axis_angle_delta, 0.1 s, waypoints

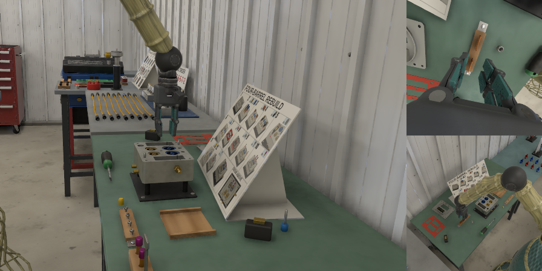R 697 -10 95, -1 -1 -100, -100 -5 1, 33. Base. Camera 447 -1246 413, 29 92 -26, 96 -28 6

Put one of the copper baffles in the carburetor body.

position: 0.2 1.1 -2.0; rotation: 0.58 -0.53 -0.62 0.7
base: 0.0 0.0 0.0
